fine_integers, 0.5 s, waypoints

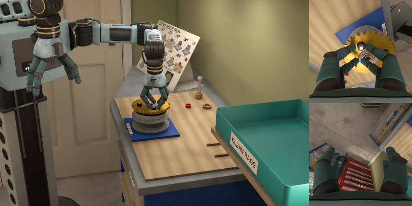R 560 -192 372, 0 0 -100, 0 100 0, 112, tips 19 -66 131, 19 66 131, -19 66 131, -19 -66 131. L 476 277 136, -4 5 -100, -84 -55 0, 19, tips 19 18 131, 19 -18 130, -19 -11 128, -19 8 128. Base. Camera 1507 -717 785, -66 63 -41, 69 72 0
56047,-19188,37197,-1,-31400,14,11170,1858,-6586,13115,1857,6571,13121,-1857,6571,13121,-1857,-6571,13121,47633,27748,13628,-27365,14824,918,1936,1895,1804,13051,1857,-1751,13047,-1857,-1090,12843,-1857,829,12808,0,0,0

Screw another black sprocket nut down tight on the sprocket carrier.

56059,-19149,37185,1,-31395,14,11170,1858,-6583,13116,1857,6567,13122,-1857,6567,13122,-1857,-6567,13122,47272,27537,13513,-28811,11899,1100,2121,1894,1888,13030,1857,-1772,13042,-1857,-1811,13044,-1857,1763,13009,-2,14,3
